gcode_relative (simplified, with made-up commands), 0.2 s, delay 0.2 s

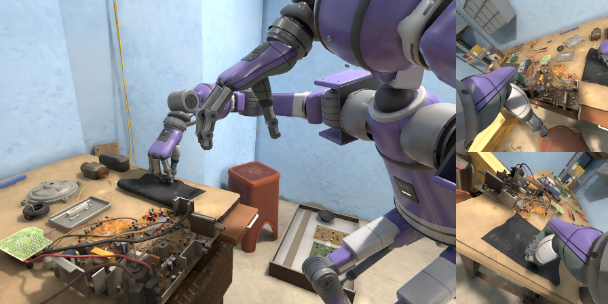R 595 -263 21, -1 0 -100, 70 71 -1, 0, tips 16 38 125, 22 48 125, 4 47 125, -13 47 122. L 505 43 232, 0 0 -100, -100 0 0, 96, tips 15 12 123, 21 -106 124, 4 -106 125, -13 -107 122. Camera 649 414 353, -29 -89 -35, -95 31 2

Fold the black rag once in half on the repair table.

T1 G91 G1 X-0.8 Y-1.0 Z0.6 A0.0 B0.0 C0.0 S6.6
T1 M100 (thumb) -1.5 -27.7 5.9
T1 M100 (index) 2.2 27.7 5.9
T1 M100 (middle) -1.2 23.0 3.4
T1 M100 (ring) -1.0 20.2 1.1
T2 G91 G1 X0.0 Y-0.1 Z0.0
